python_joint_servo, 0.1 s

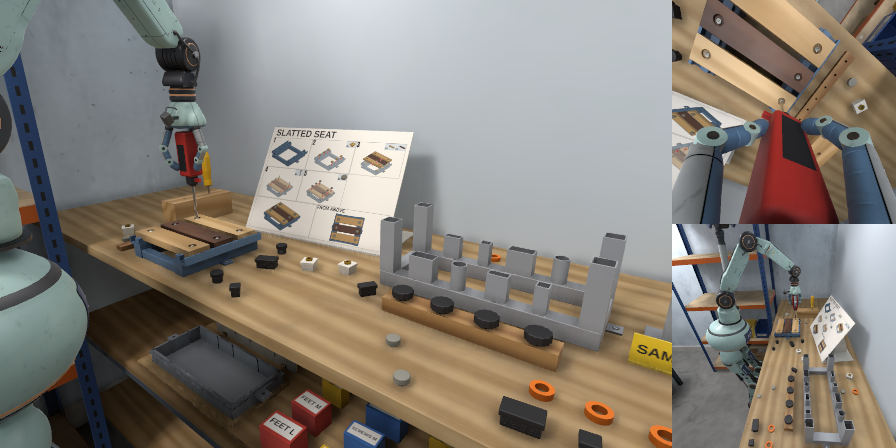R joints -22 24 102 -1 49 -71, 448 186 193, -1 2 -100, -6 100 2, 42, tips 0 -27 145, 25 16 146, -26 16 146. Torso joints 307. Base. Camera -114 -726 354, 74 60 -30, 62 -78 -2
arm.servo_j([-0.381, 0.419, 1.785, -0.020, 0.854, -1.236])
arm.gripper.move(0.042)
arm.move_thumb(0.000, -0.027, 0.145)
arm.move_index(0.025, 0.016, 0.146)
arm.move_middle(-0.026, 0.016, 0.146)
torso.move(0.307)
base.move(0.000, 0.000, 0.000)

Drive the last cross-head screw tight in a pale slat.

arm.servo_j([-0.382, 0.421, 1.785, -0.023, 0.853, -1.232])
arm.gripper.move(0.028)
arm.move_thumb(0.000, -0.003, 0.133)
arm.move_index(-0.008, -0.004, 0.126)
arm.move_middle(0.006, -0.003, 0.126)
